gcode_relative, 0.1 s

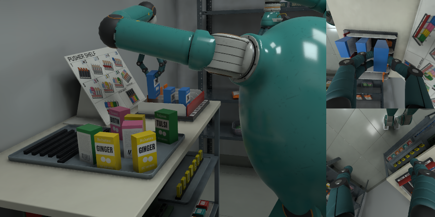R 310 -206 247, 0 -1 -100, 0 100 -1, 126, tips 0 -75 146, 12 74 147, -12 74 147. L 530 200 180, 8 -11 -99, 77 63 -1, 25, tips 0 21 145, 12 -20 147, -12 -21 147. Base. Camera -626 830 400, 83 -48 -27, -51 -86 -4

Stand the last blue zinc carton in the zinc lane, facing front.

T2 G91 G1 X0.0 Y0.0 Z0.0 A0.0 B0.0 C0.0 S10.4
